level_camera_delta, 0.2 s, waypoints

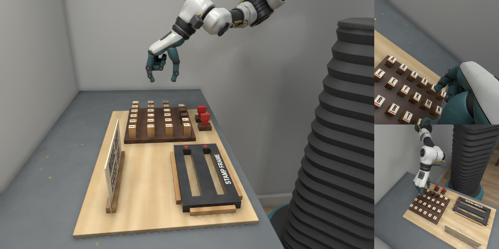R -69 226 767, 0 100 0, -99 0 -13, 32, tips 15 14 124, 15 77 125, 6 44 75, -10 41 66, -21 39 60. Base. Camera 387, 1 45 89, 100 -3 0

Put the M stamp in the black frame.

R492513506500500500489t500509500i500496500m500499500r500500500l501500500 B500500500
